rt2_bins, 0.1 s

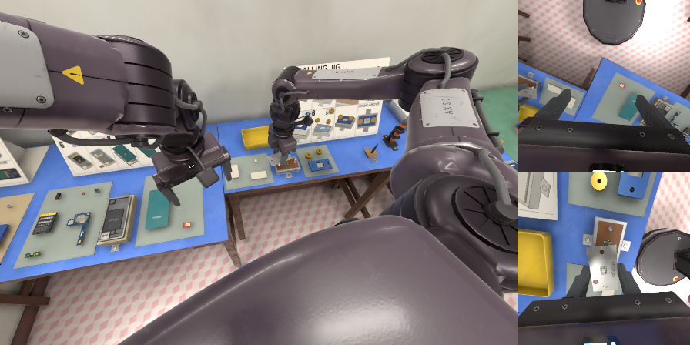R 481 -353 76, 0 0 -100, -99 11 0, 46. L 372 -53 278, 0 0 -100, 0 100 0, 110. Camera 117 -41 661, 48 -29 -82, -52 -85 0

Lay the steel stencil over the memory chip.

0 125 122 126 127 128 115 156 128 128 128 128 128 128 0
